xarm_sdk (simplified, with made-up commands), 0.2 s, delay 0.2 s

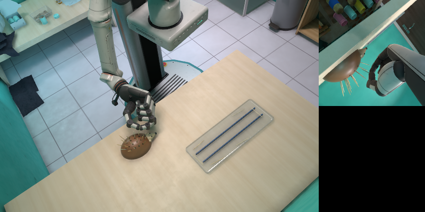R 382 -506 99, 69 -72 13, 73 66 -19, 0, tips 25 59 155, 27 74 157, 9 62 101, -14 58 89, -31 56 81. Base. Camera 821 -728 954, -44 34 -83, 73 68 -11
arm.set_servo_cartesian([381.5, -505.6, 98.9, -56.0, 76.7, -102.9])
arm.set_gripper_position(0)
arm.move_thumb(24.6, 58.7, 154.7)
arm.move_index(26.9, 74.1, 157.0)
arm.move_middle(9.3, 61.5, 100.6)
arm.move_ring(-13.9, 57.6, 89.2)
arm.move_little(-30.6, 56.1, 80.9)
base.move(0.0, 0.0, 0.0)

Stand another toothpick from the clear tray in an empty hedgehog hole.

arm.set_servo_cartesian([380.9, -507.2, 92.3, -56.1, 76.7, -102.0])
arm.set_gripper_position(3)
arm.move_thumb(25.3, 63.2, 152.6)
arm.move_index(27.5, 70.2, 154.9)
arm.move_middle(9.2, 61.7, 100.9)
arm.move_little(-30.2, 56.1, 81.0)
base.move(0.1, 0.2, 0.0)
